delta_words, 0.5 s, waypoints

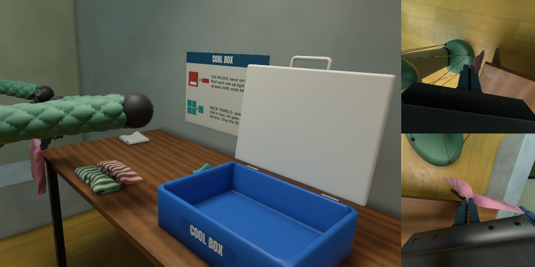R -682 435 1271, -45 89 10, -84 -46 29, 4. L -836 434 1444, -30 92 -27, 68 40 61, 3. Camera 525, 1 27 96, 100 -3 0

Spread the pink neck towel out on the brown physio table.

R right 33 down 38 away 29 tipleft 1 open 2 L right 33 down 38 away 30 tipnear 1 tipleft 1 close 1
